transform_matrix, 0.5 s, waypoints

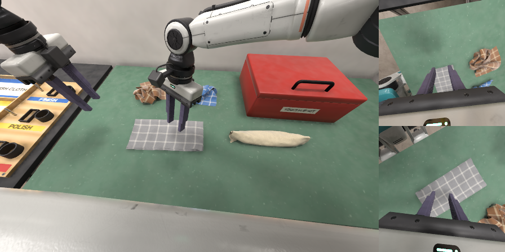R 414 82 897, -15 12 -98, 60 80 0, 44. L 418 351 972, 5 -14 -99, 100 -2 5, 40. Base. Head 6 54. Camera 142 8 1268, 58 6 -81, 10 -99 0
right matrix: -0.787 0.598 -0.149 0.414 0.587 0.801 0.117 0.082 0.189 0.005 -0.982 0.897; gripper: 0.044
left matrix: 0.023 0.999 0.046 0.418 0.990 -0.017 -0.141 0.351 -0.140 0.049 -0.989 0.972; gripper: 0.040
base: 0.000 0.000 0.000
head: 0.101 0.949

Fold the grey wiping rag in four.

right matrix: -0.995 0.100 -0.026 0.421 0.100 0.995 0.009 0.120 0.027 0.006 -1.000 0.859
left matrix: 0.023 0.999 0.046 0.418 0.990 -0.017 -0.142 0.351 -0.141 0.049 -0.989 0.972
